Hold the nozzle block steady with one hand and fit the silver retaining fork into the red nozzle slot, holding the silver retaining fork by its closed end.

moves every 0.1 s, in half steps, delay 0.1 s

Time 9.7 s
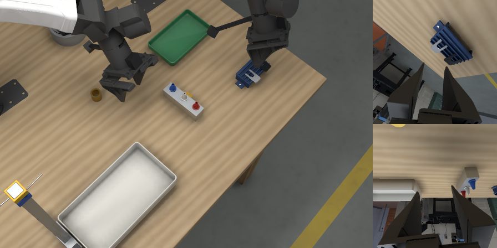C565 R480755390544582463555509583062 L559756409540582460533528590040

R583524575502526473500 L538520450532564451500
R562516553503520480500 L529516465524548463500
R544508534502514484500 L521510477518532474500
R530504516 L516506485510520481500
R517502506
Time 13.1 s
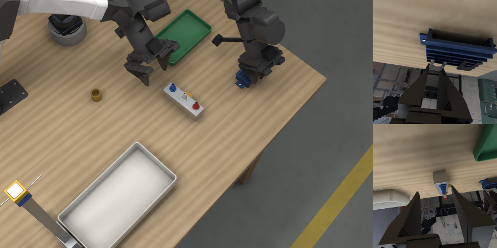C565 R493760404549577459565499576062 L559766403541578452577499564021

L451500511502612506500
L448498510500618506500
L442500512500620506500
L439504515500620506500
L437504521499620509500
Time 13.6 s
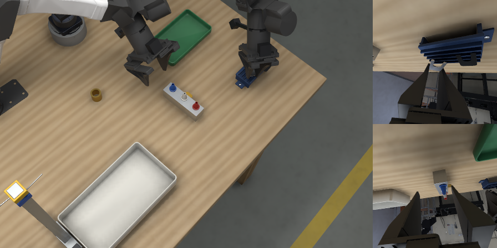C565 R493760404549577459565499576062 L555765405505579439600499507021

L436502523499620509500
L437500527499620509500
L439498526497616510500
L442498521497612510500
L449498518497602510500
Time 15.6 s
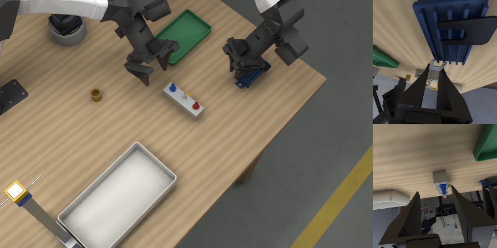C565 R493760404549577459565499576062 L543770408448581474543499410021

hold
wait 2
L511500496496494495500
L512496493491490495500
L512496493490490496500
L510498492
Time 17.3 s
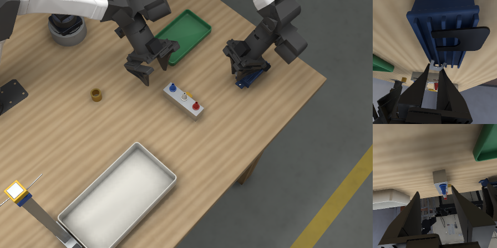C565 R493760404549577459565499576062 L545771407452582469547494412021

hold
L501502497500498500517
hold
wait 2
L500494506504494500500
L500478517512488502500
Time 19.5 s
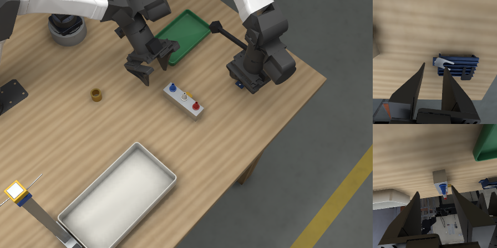C565 R493760404549577459565499576062 L545764406507600500574495567038

L511494489492340443500
L513494489484346438500
L511494489479356435500
L509494490475372437500
L508494493475394441500
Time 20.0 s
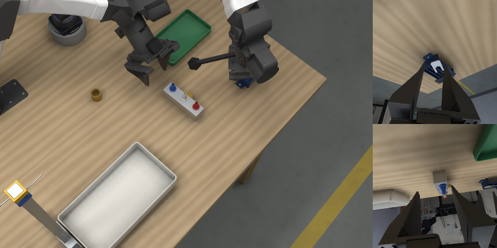C565 R493760404549577459565499576062 L543764406533593515490487599038

L508494493476418451500
L509494494481442462500
L509496496485462474500
L509496496491476482500
hold
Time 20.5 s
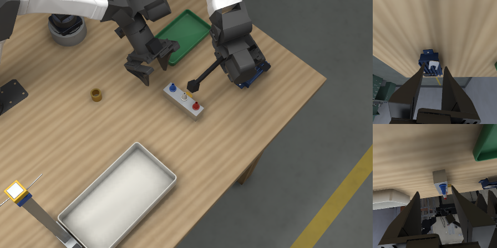C565 R493760404549577459565499576062 L542764406544587521456501590038

hold
hold
L511510496497496497500
L515524494
L516534496497498499500
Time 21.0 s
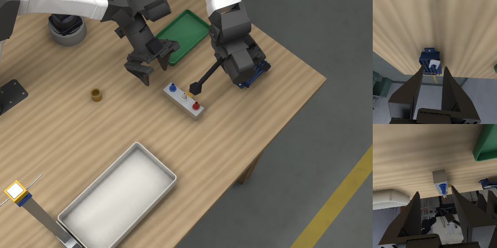C565 R493760404549577459565499576062 L543764405546586521453503588038

L512538497500500500500
L511530500
L510522503501502502500
L508514503
L506510504
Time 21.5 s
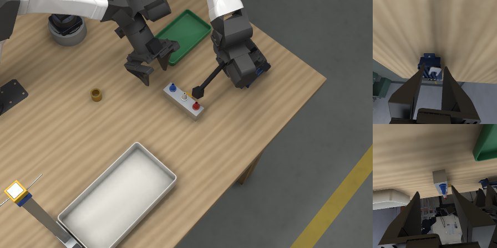C565 R493760404549577459565499576062 L545769406546586522452503587038

L503506501
hold
hold
L499502498500502500462
hold
hold
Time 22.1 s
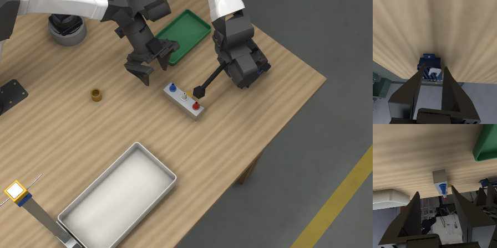C565 R493760404549577459565499576062 L545770407546586522452503588031

hold
L500502500500504500500
L500498494500516500500
L499492487500532500500
L497486482500550500500
L495478476498566501500
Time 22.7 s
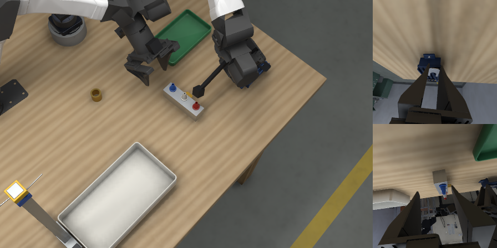C565 R493760404549577459565499576062 L545770406547586521456503590021

L492470475498580501500
L490464476500592500500
L488464475499600498500
L485466474499604498500
L484468470499606498500
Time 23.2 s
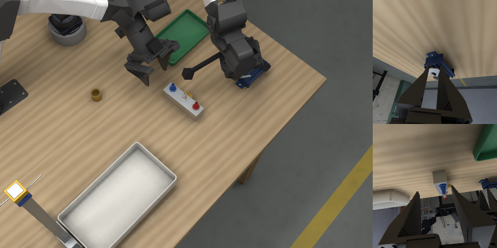C565 R493760404549577459565499576062 L543764405551586498500502600021

R508500499 L480468467499608496500
R527498498502498495500 L477470464499608496500
R546502497503496492500 L473472463498608494500
R555516493503492492500 L469478465498608494500
R552534490 L467484466496608495500
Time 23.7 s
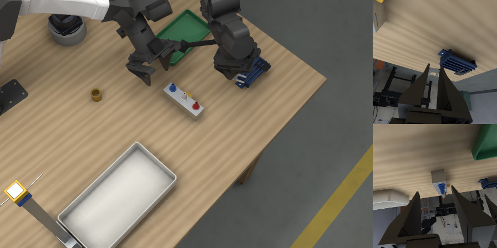C565 R495760403550576459565498576062 L540760402544586474549501587021

R542548488 L466490468496608495500
R535554486 L466496468496610495500
R527550487 L467504472498610494500
R524542490 L468512478498610494500
R519530495501496497500 L468520485499610496500
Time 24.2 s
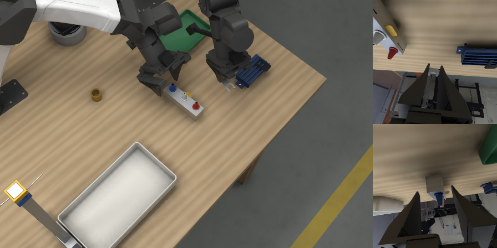C565 R501768399551576460564498577062 L535758398524585453589500545021

R516520498 L467528492501610497500
L468532495502610499500
L470536501502608499500
L475538501500604500500
L477540503500598500500
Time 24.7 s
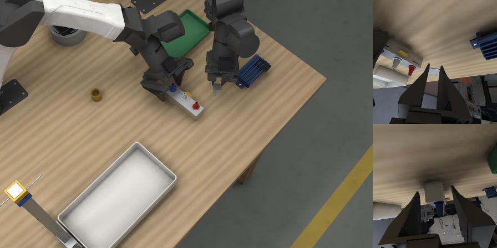C565 R503772398552576460563497577062 L531763396495586448599498489021

R503506501 L483536500498588501500
L485530500498576501500
L487522499499560503500
R503504501 L488518498499548503500
L489512500501534502500
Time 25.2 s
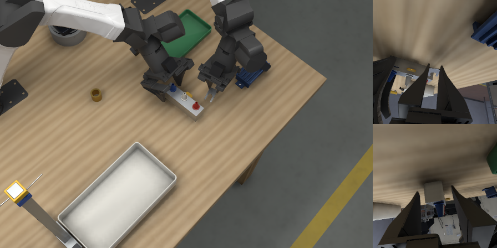C565 R503772398552575460563497577062 L529770395473586456583498445021

L492508501501524502500
hold
hold
L496502501
hold
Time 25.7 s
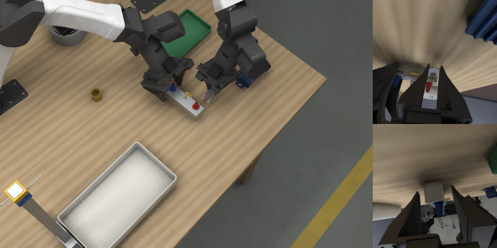C565 R503772398552575460563497577062 L529771395467586461575498433021

hold
R503504501502498499460 L496498491496506495500
R501504502501498502460 L495496483494510490500
R491512504502498506460 L494496479492512486500
R480520504502496510500 L494494479492514486500
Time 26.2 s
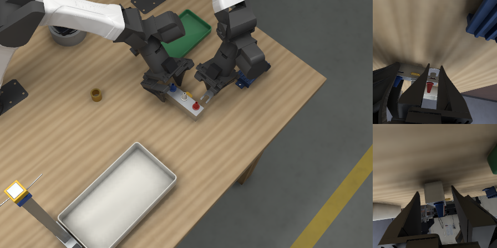C565 R503772398552576461563497577062 L527771394467586461572497431021

R470528505501496514500 L495494483493512488500
R465534505501496519500
R472528505502496516460 L501496491495506493500
R475524501501498514490 L502496495
R475524501501498514490
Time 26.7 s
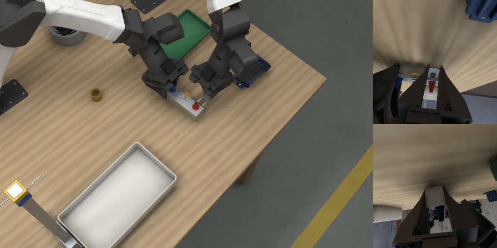C565 R502774399551577462562498578032 L526771392469587461569492428021

R475522501501498514490
hold
R475522501
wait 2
L502500495499498496500
L501500491501496497500
L500498489
L499496487
L498496490501496497500
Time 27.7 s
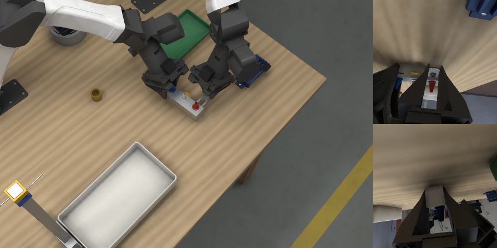C565 R502774399551577462562498578032 L525771391469587461568491427021

L496498491
L494498491
L492498490
L490498487
L488498485
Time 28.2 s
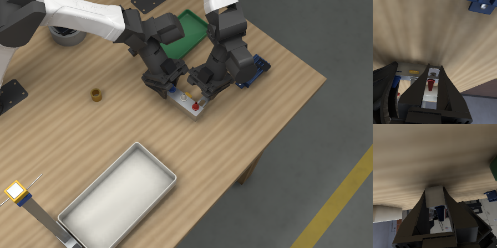C565 R502774399550577462563498578032 L525770390471588461569491428021

L487498484
L486498482
L486498482
hold
L488498485493502505500
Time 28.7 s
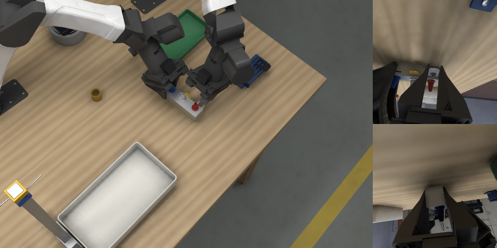C565 R502774399550577461563498577032 L524770390473589463570491429021

hold
hold
L495496493491504506500
L499496498491506504500
L503496501489506504500
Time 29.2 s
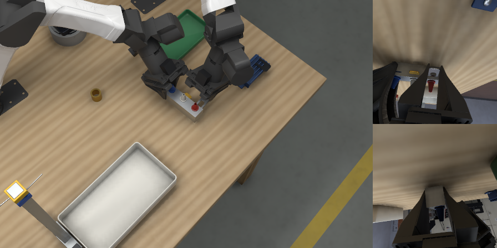C565 R502774399550577461564498577032 L524770390473589462570491429021

L503498503
hold
L500496496494504502500
hold
hold
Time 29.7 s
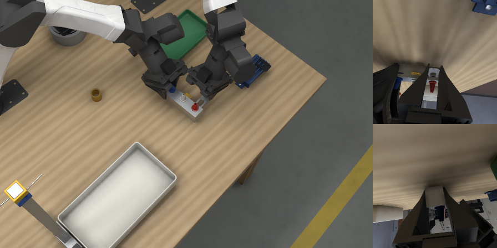C565 R502774399550577461563498577032 L525771391471587460569491428021

L496494491496504501500
L493494488
L492494486496506500500
L491498488
L490500487
L490500485498506501500
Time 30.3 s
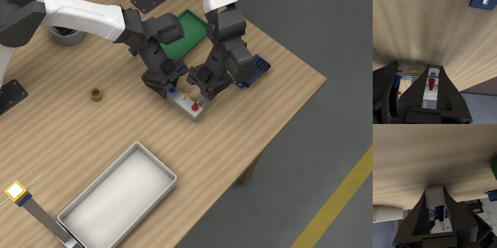C565 R502774399550577461563498577032 L524770390471587460568490428021

L488500481
L486500480
L486498480
L486498482493506505500
hold
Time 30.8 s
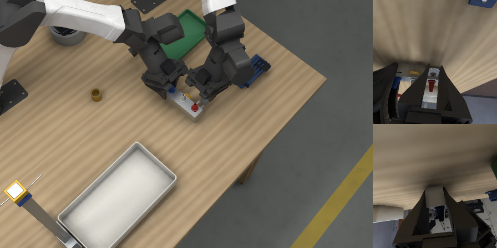C565 R502774399550577461564498577032 L524770389472588462567490427021

L489496483
hold
L489496483491504506500
hold
hold
L488494485
L486492486
L485490489
L484490487
L484488487491506506500
hold
hold
L484490487
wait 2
L495494493492502507500
L504496500492500507500
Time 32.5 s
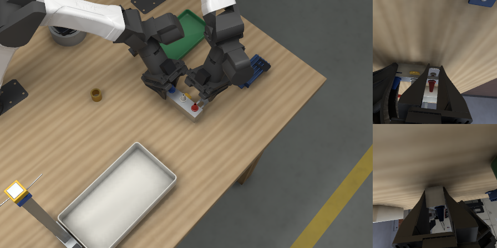C565 R502774399550577461564498577032 L524770389472588462567489426021

L508498503493500509500
L506496504492500507500
L499496498
L493496494495504504500
L492496490
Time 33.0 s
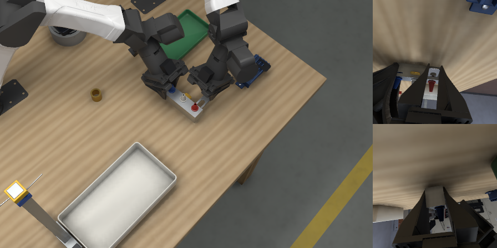C565 R502774399550577461564498577032 L525770390469586460568491427021

L494498490496504501500
L494498491
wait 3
L497500493
L495502493
L494504491
L493504492498504501500
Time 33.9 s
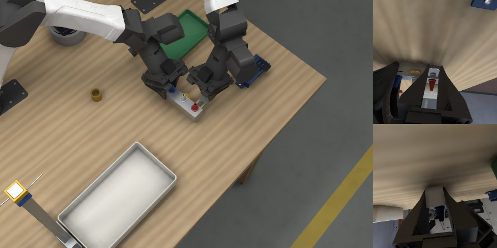C565 R502774399550577461564498577032 L524770390468586460567490427021

hold
L494502491
hold
L496500491
hold
hold
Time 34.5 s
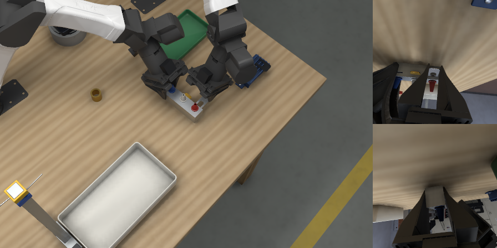C565 R502774399550577461564498577032 L524771389468586460567490426021

L496498491
hold
L496498491
L494498490
L494498490496504501500
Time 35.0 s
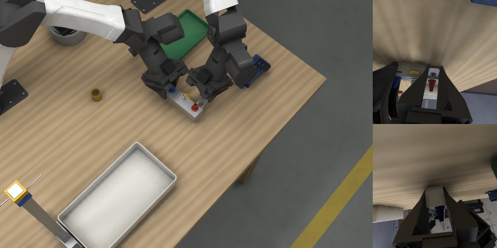C565 R502774399550577461564498577032 L524771389468586460567491426021

hold
hold
R488518518506490510500 L486494482492500507500
R498514533510486504500 L477488468487496511500
R507510545515482500500 L468484457482498516500
R514508552519480499500 L462482448480500514500
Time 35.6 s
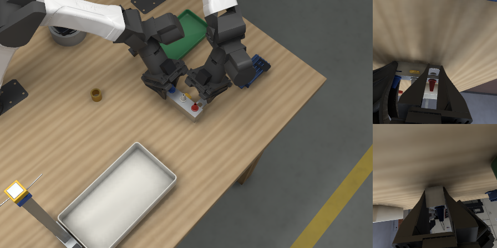C565 R502774399550577461563498577032 L523771388468586460567491426021

R515508554 L466482447
R515508554519480499500 L469482448
R513508549519482499500 L474482450480504510500
L474482450
L474482450
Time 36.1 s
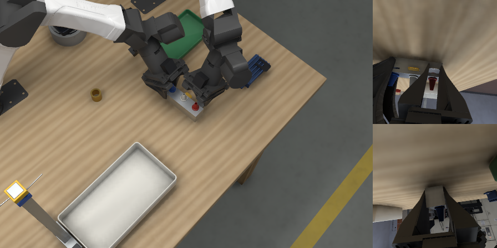C565 R502774400551577462562497578032 L520771386468585459569491428021

L475482452
L474482450
R514508551 L474482450
R520504561524480495500 L469478443477508511500
R528500571527476492500 L465474439473510513500
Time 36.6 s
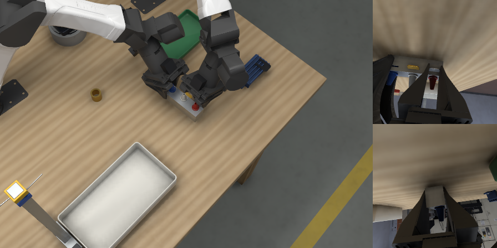C565 R502774400551577462562497578032 L519771384468586459569491428021

R529498573 L464472437
R529498573527474492500 L465472439470512516500
hold
L468472440470510516500
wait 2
R511508545519482499500 L481484462481506512500
R495518521511488506500 L496494484491502506500
R476524494501494514500 L508502503501498502500
R460528475495500521500 L516508519507496497500
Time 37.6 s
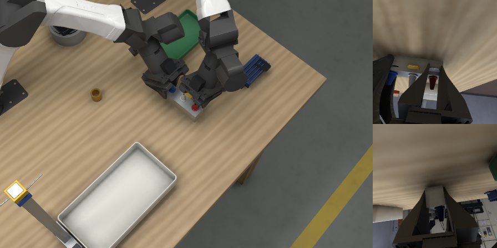C565 R502774400551577462563497578032 L519770384469586460569491428021

R459528471494502522500 L514510520509496496500
R458526476 L512510519
hold
L508508516
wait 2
R484504491497500508500 L503504507504498499500
R504484499499498496530 L498500501500500500517
R508480499498498494500 L497498499
hold
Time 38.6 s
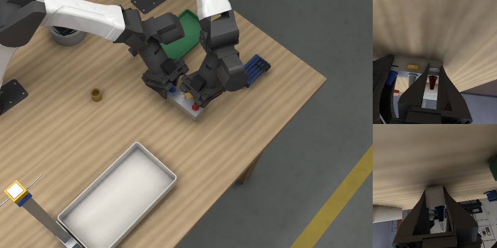C565 R502774398550577461563498577036 L520771385469586460570492429028

R510486504
R507488502 L502498499500500500500
R503478503500500496500 L504490505
R498462505 L509480512
R487438511 L516460524
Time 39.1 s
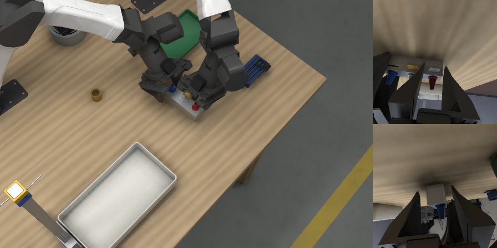C565 R502772399551576461563498578062 L520771385469586460570492429038

R476420516 L521438532
R466412518 L524428540
R463418515 L521432541
R467442509 L510452537
hold
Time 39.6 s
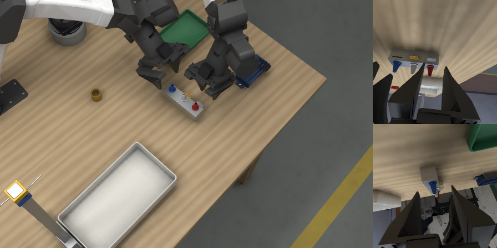C565 R500757403555574463562494579062 L526760389471586458571489430038

R479490495 L495488519
hold
hold
hold
hold
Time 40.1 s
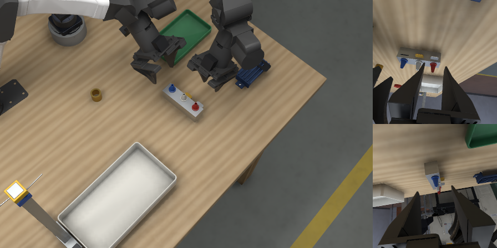C565 R498755403553576462562496578062 L526758392470587460570492429038

hold
hold
hold
hold
hold
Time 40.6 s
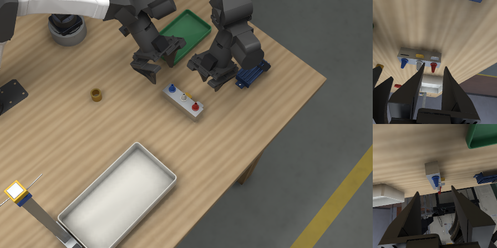C565 R498755403553576461562497578062 L526758392470587460570492429038

hold
hold
hold
hold
hold
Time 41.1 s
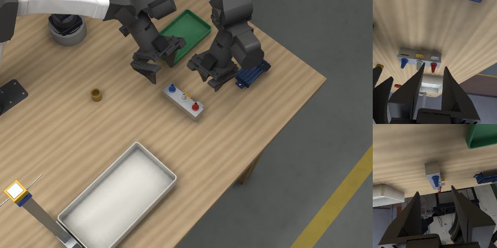C565 R498755403553576461562497578062 L526758392470587460570492429038

done
